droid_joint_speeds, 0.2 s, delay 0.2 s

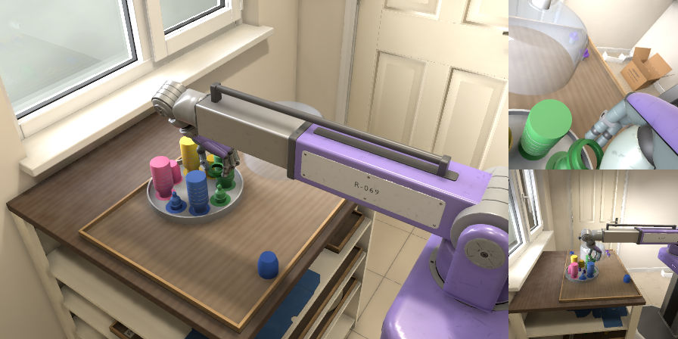R joints -1 91 207 -21 -114 144, 684 -60 131, 14 0 -99, -82 -56 -12, 35, tips 15 21 122, 21 70 123, 4 71 123, -12 65 120, -28 67 108. Torso joints 688. Base. Camera 37 669 856, 47 -64 -61, -82 -57 -3

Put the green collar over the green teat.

[0.02, -0.16, 0.041, 0.04, 0.00, 0.07, 0.79, 0.001, -0.023, 0.004, -0.003, 0.009, 0.001, 0.000, 0.006, 0.000, 0.000, -0.009, 0.000, 0.000, 0.000, 0.000, 0.000, 0.000, 0.000, 0.00]
